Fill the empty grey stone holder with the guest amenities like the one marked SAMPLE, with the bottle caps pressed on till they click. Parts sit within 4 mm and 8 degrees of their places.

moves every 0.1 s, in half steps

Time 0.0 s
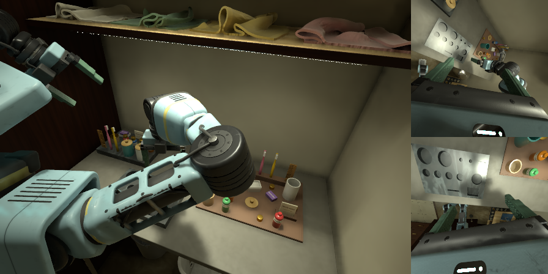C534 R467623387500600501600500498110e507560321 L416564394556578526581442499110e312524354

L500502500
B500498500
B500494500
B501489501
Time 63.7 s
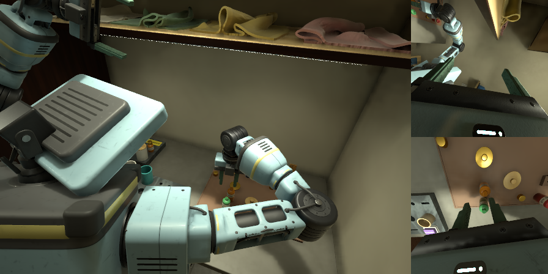C534 R526655397499600501598501480042e563609330 L453523390592532478532405496110e357565388

R535528511
R513518505
hold
hold
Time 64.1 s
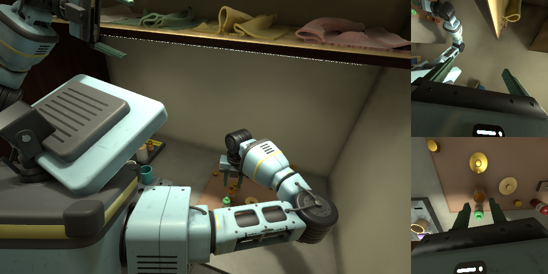C534 R529658398499600501598501481042e564610329 L453523390592532478532405496110e357565388

hold
R498512500
R498530500
R500552500
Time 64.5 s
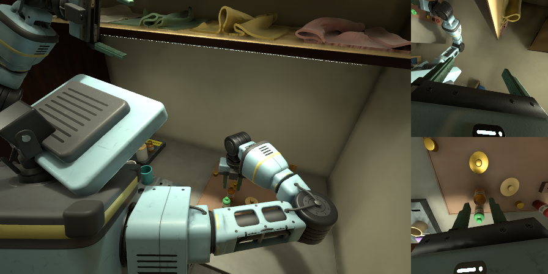C534 R529663398500600501598501481042e564610329 L453523390592532478532405496110e357565388

R500562500
R500548500502500500500
R500526500
R500510500
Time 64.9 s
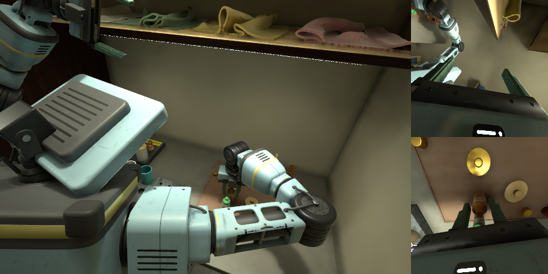C534 R529671399500600501598501481042e564611329 L453523390592532478532405496110e357565388

hold
hold
R500498500500500500481
hold
hold
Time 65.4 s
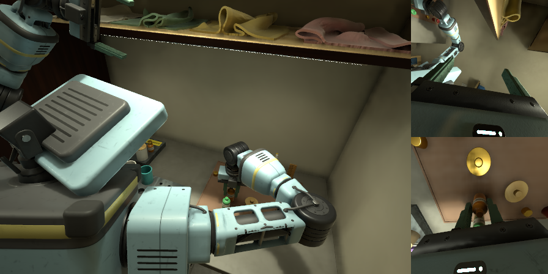C534 R529671399500600501598501481034e564611329 L453523390592532478532405496110e357565388

hold
hold
R500500500500500500493
R500500500500500500504
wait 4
R500488500
R498476500
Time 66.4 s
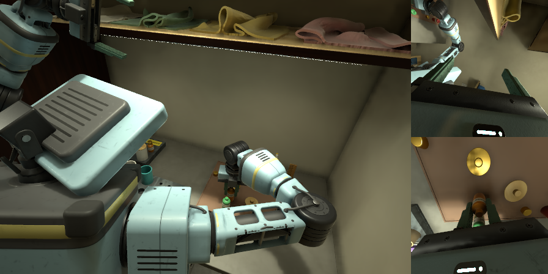C534 R529670399500600501598501481029e564611329 L453523390592532478532405496110e357565388

R484462498
R463454494
R435456491e495496531
R410464487498502500500
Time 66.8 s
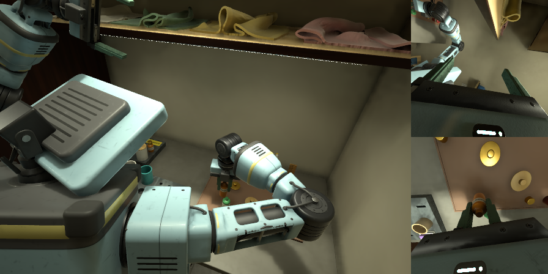C534 R521662397500600501598501481029e563611332 L453523390592532478532405496110e357565388

R398474488
R394484489500502500500
R395488493500504500500
R395490495
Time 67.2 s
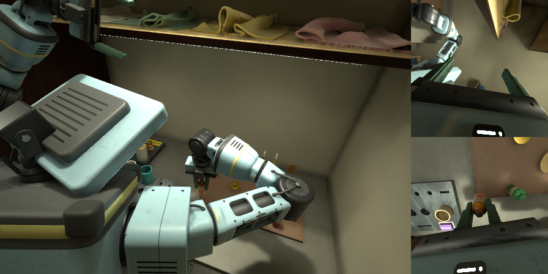C534 R496657395500600501598500478029e558613347 L453523390592532478532405496110e357565388

R394494501500504502500
R394496503500504502500e445510594
R394498507500504500500e431506597
R395498511500504500500e423508594
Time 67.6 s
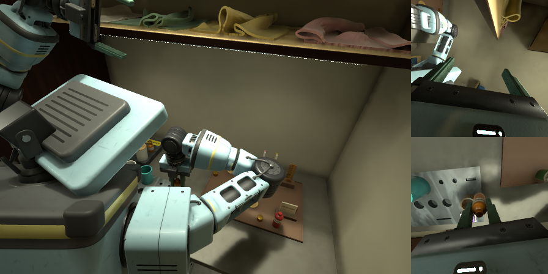C534 R473656396500600501597500476029e546616368 L453523390592532478532405496110e357565388

R393500515500504502500e416510587
R395502517500504502500e413508577
R396500521e409490572
R398502522500504500500e410476563
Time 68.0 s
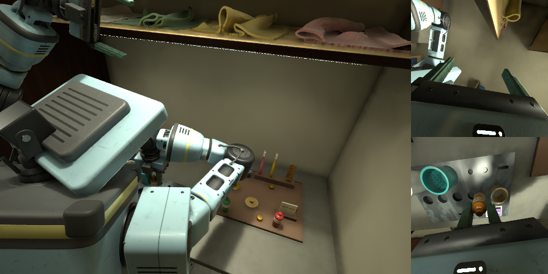C534 R450657399500600500596500473029e527617385 L453523390592532478532405496110e357565388

R398504526e407484554
R399506530502504502500e404494544
R399510534
R401514536500502502500
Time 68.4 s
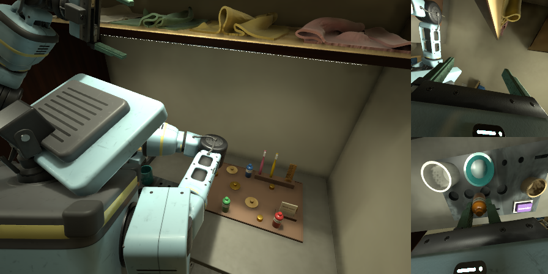C534 R428658406499600500596501471029e507614396 L453523390592532478532405496110e357565388

R405518538
R415524537502502500500
R443528528
R470526517
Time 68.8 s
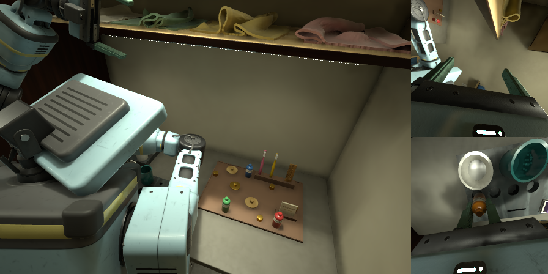C534 R412663412500600500595500469029e489617399 L453523390592532478532405496110e357565388

R491516507500500502500
hold
hold
R500500500
hold
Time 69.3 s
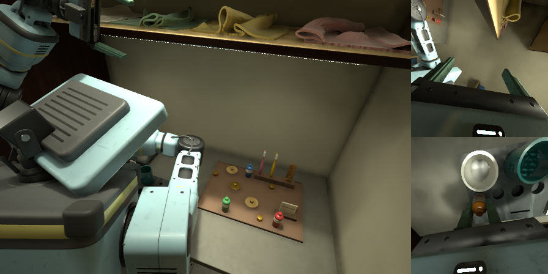C534 R412665413499600500595501469029e488618399 L453523390592532478532405496110e357565388

R502504502
R502506504498500500500
R502510502
R500510500
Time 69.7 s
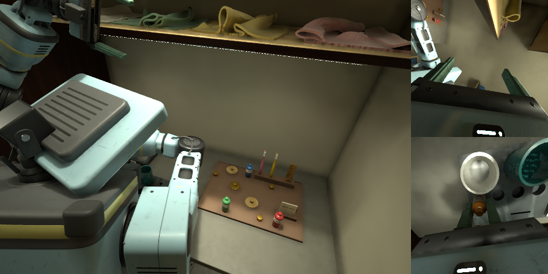C534 R412666413499600499595501469029e488619399 L453523390592532478532405496110e357565388

R500510500
R500510500
R500512500
R500512500
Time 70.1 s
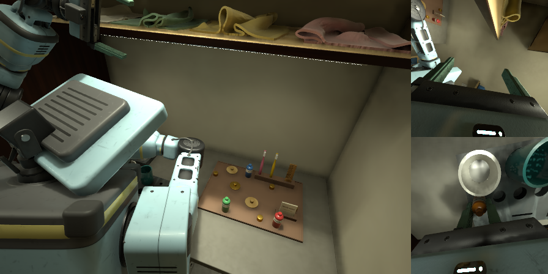C534 R412669413499600499595501469029e488620399 L453523390592532478532405496110e357565388

R500510500
R500510500
R500512500e500498502
R500512500
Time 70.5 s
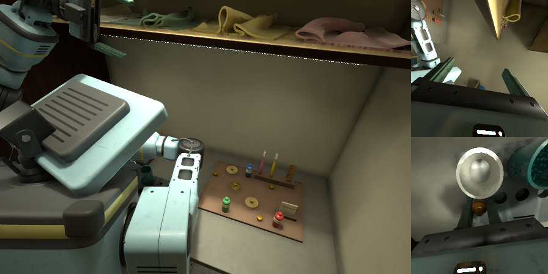C534 R412671413499600500595501469029e488621399 L453523390592532478532405496110e357565388

hold
hold
hold
R500500500
R500492500
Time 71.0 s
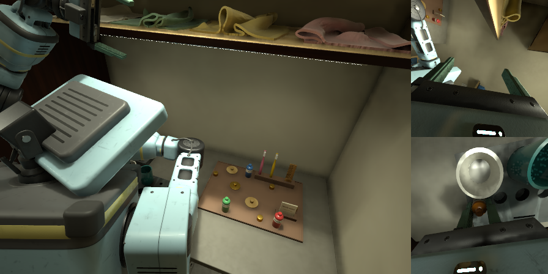C534 R412671413499600500595501469029e488620399 L453523390592532478532405496110e357565388

R500478500
R500468502
R500464502
R502466502
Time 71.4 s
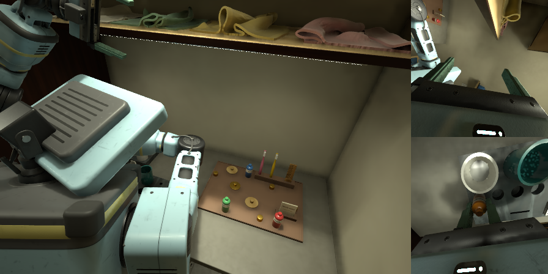C534 R412664413499600499595501469029e488618399 L453523390592532478532405496110e357565388

R500490500
R500516500498500500500
R500520500
hold
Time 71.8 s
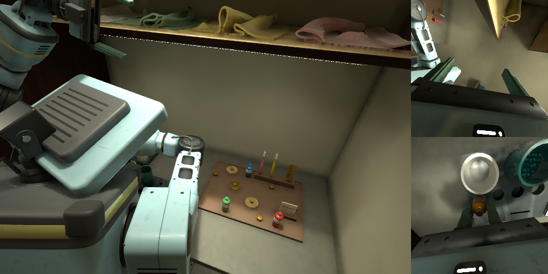C534 R412666413499600499595501469029e488618399 L453523390592532478532405496110e357565388

hold
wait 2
R500502498
R500506498
R500510498
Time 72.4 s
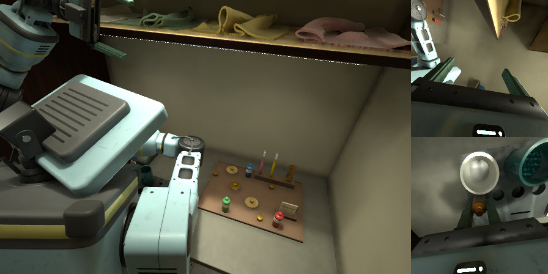C534 R412666413499600499595501469029e488618399 L453523390592532478532405496110e357565388

R500510500
R500510500
R500510500
R500510500
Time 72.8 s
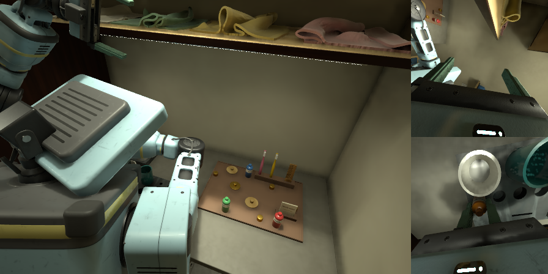C534 R412669413499600499595501469029e488620399 L453523390592532478532405496110e357565388

R500510500
R500510500
R500510500
R500510500
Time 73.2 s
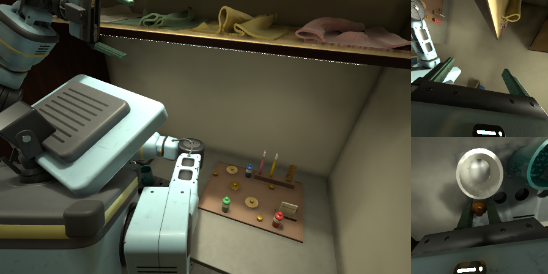C534 R412671413499600499595501469029e488621399 L453523390592532478532405496110e357565388

R500508500
hold
hold
R500500502
hold
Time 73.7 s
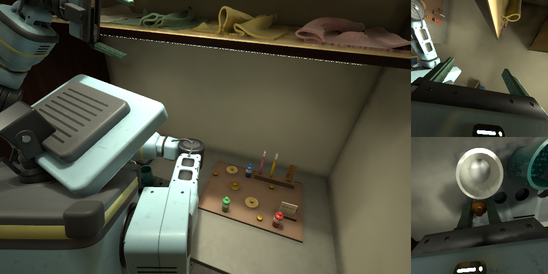C534 R412671413499600499595501469029e488621399 L453523390592532478532405496110e357565388

hold
hold
R500500500502500500510
R500500500502500500507
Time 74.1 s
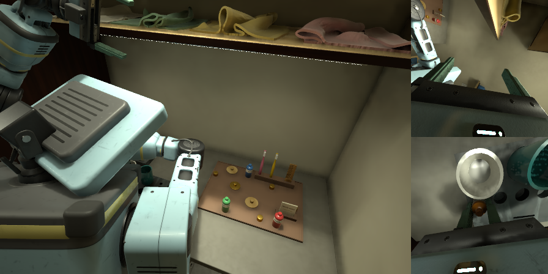C534 R412671413499600499595501469036e488621399 L453523390592532478532405496110e357565388

R500500500500500500500
hold
hold
R500492500
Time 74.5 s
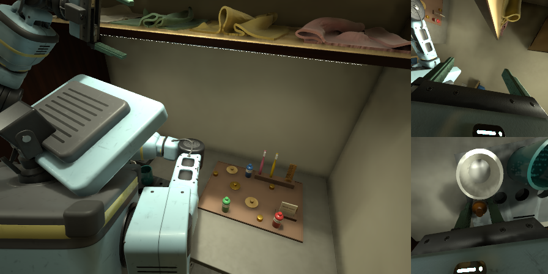C534 R412671413499600499595501469036e488621399 L453523390592532478532405496110e357565388

R500480500
R500462498
R502446498
R525440493
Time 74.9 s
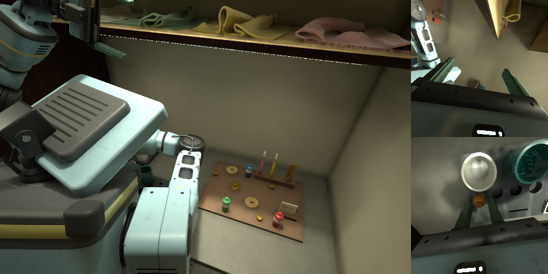C534 R413661413499600499595501469036e488618399 L453523390592532478532405496110e357565388

R557444486500500500507
R582458480
R596472476e593486481
R602484476500502500500e600490472
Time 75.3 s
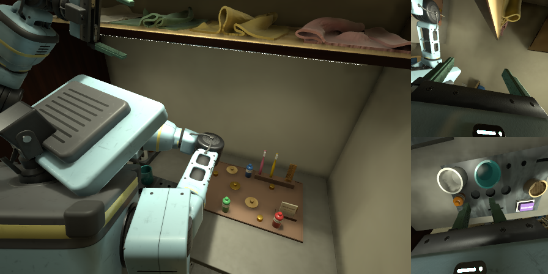C534 R428654409498600500595502470043e503614397 L453523390592532478532405496110e357565388

R604488475
R604492473
R606496473498502498500
R604498475
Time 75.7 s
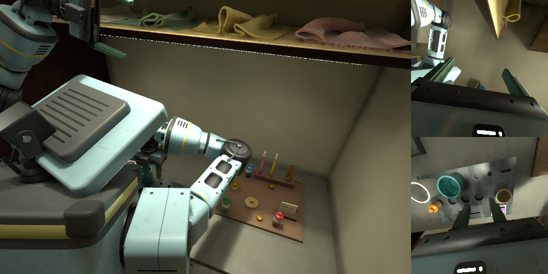C534 R453652403498600500595502468043e525613387 L453523390592532478532405496110e357565388

R604498475500502500500
R604500473500502500500
R604500473
R604502475500502498500e579488408
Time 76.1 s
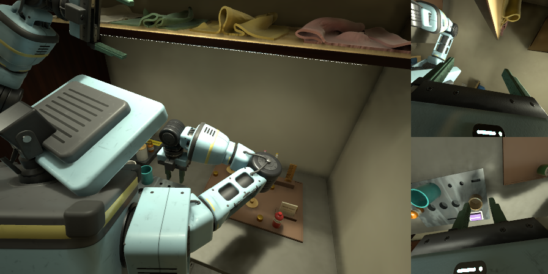C534 R476652398498600501594502467043e544614371 L453523390592532478532405496110e357565388

R604502475
R604504473500502500500
R604506473
R604506475500502500500
